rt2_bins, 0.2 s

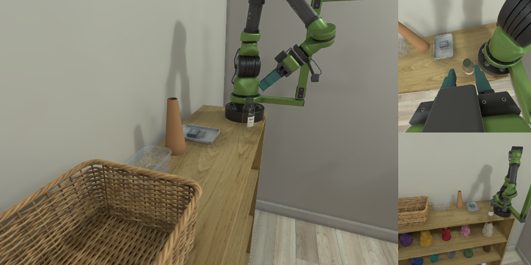R 142 84 179, 0 -71 -71, -100 0 0, 44. Camera 947 149 357, -85 -32 -42, -35 94 -1

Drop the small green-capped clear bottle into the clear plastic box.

0 123 125 121 128 128 128 134
